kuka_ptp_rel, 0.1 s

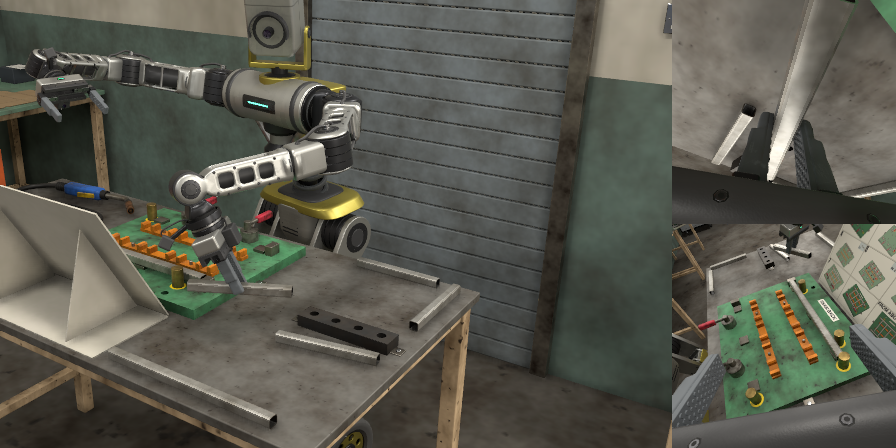R joints 101 73 -91 86 -25 82 -74, 437 -270 303, 2 91 -42, 100 -2 0, 110. L joints 91 42 -99 66 -98 104 -29, 499 378 92, -26 33 -91, -79 -61 0, 20. Torso joints 366. Base. Camera 1321 1393 726, -68 -63 -36, -69 73 2

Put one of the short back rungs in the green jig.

R: PTP_REL {A1 -0.07, A2 0.03, A3 0.03, A4 0.04, A5 -0.02, A6 -0.03, A7 -0.04}
L: PTP_REL {A1 0.92, A2 -1.90, A3 -1.44, A4 1.13, A5 3.36, A6 0.09, A7 6.40}
L: GRIP(0.0)
